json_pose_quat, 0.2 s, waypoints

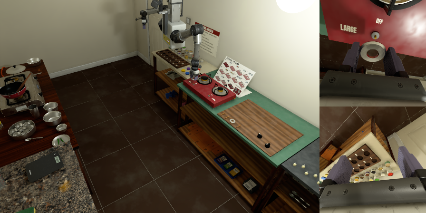R 199 -530 1138, 0 0 -100, -29 -96 0, 94. L 19 599 932, 0 0 -100, -24 97 0, 51. Base. Camera 1066 2339 2165, -27 -73 -63, -93 36 -1
{"right": {"position": [0.199, -0.530, 1.138], "rotation": [0.001, -0.989, 0.147, -0.001], "gripper": 0.094}, "left": {"position": [0.019, 0.599, 0.932], "rotation": [0.001, -0.121, 0.993, 0.001], "gripper": 0.051}, "base": [0.000, 0.000, 0.000]}

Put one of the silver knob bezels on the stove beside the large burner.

{"left": {"position": [0.016, 0.605, 0.928], "rotation": [0.001, -0.121, 0.993, 0.000], "gripper": 0.046}}
